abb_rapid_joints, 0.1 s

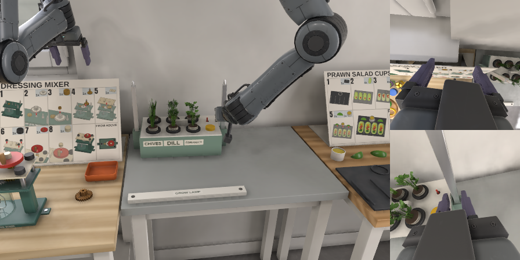R joints -20 38 -49 88 40 -3 38, 327 -273 132, 87 7 -49, 9 -100 1, 30. L joints -21 6 -6 132 35 -91 -27, 357 270 332, 34 0 -94, 0 -100 0, 94. Torso joints 708. Base. Camera -758 -154 617, 89 -1 -45, 0 -100 1
T_ROB_R: MoveAbsJ [-20.2,38.3,-49.2,87.7,40.0,-3.1,37.8], vmax, fine, tool0;
T_ROB_R: g_MoveTo 29.9;
T_ROB_L: MoveAbsJ [-21.1,6.1,-6.4,132.0,35.5,-90.7,-26.9], vmax, fine, tool0;
T_ROB_L: g_MoveTo 94.0;
Set_torso [708.0];
Set_base [0.0,0.0,0.0];

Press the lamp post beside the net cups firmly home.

T_ROB_R: MoveAbsJ [-25.0,41.7,-50.9,94.0,44.9,-3.6,36.4], vmax, fine, tool0;
T_ROB_L: MoveAbsJ [-21.1,6.3,-6.4,132.1,35.5,-90.9,-26.7], vmax, fine, tool0;
Set_base [0.0,-0.1,0.0];
